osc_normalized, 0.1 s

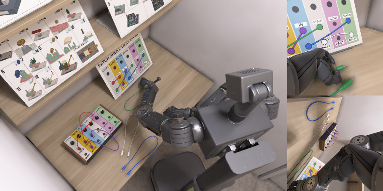R 336 123 980, 88 32 -36, -33 94 3, 12, tips 14 22 90, 14 57 92, 6 37 62, -9 33 56, -18 33 50. L 651 120 813, 29 -43 -86, -83 -56 0, 12, tips 14 -22 91, 14 -57 91, 5 -37 62, -8 -34 55, -18 -33 50. Base. Camera -187 516 2187, 46 -21 -86, -32 -95 6

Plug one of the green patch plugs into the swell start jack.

[0.000, 0.000, 0.000, 0.000, 0.000, 0.000, 0.69, 0.000, 0.000, 0.000, 0.000, 0.000, 0.000, 0.000, 0.000, 0.000, 0.000, 0.000, 0.000, 0.000, 0.000, 0.000, 0.000, 0.000, -0.019, 0.000, 0.000, 0.000, 0.70, 0.000, 0.000, 0.000, 0.000, 0.000, 0.000, 0.000, 0.000, 0.000, 0.000, 0.000, 0.000, 0.000, 0.000, 0.000, 0.000, 0.000, 0.000]
